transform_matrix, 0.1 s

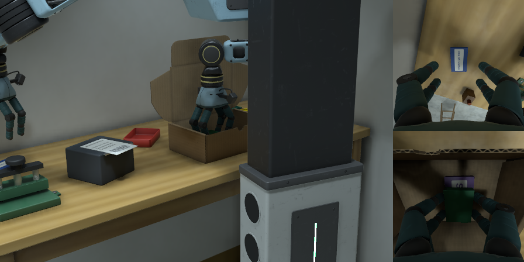R 348 -26 841, -1 0 -100, -26 96 0, 45, tips 19 -30 131, 19 31 131, -19 31 131, -19 -30 131. L 448 500 899, 0 0 -100, -78 -62 0, 71, tips 19 43 131, 19 -44 131, -19 -43 131, -19 43 131. Base. Camera -956 578 1274, 88 -38 -28, -40 -92 -2
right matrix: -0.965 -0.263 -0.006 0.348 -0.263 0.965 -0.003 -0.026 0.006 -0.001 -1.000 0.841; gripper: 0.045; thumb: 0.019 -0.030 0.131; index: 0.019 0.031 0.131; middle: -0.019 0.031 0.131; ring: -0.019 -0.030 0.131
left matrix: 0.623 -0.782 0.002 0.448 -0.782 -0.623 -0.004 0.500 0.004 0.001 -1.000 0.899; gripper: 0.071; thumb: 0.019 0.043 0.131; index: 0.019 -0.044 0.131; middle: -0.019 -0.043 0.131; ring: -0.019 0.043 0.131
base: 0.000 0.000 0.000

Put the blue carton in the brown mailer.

right matrix: -0.965 -0.263 0.001 0.348 -0.263 0.965 -0.001 -0.025 -0.001 -0.001 -1.000 0.832; gripper: 0.030; thumb: 0.019 -0.023 0.129; index: 0.019 0.019 0.128; middle: -0.019 0.018 0.128; ring: -0.019 -0.019 0.128
left matrix: 0.623 -0.782 0.002 0.448 -0.782 -0.623 -0.005 0.500 0.005 0.002 -1.000 0.899; thumb: 0.019 0.044 0.131; middle: -0.019 -0.044 0.131; ring: -0.019 0.044 0.131
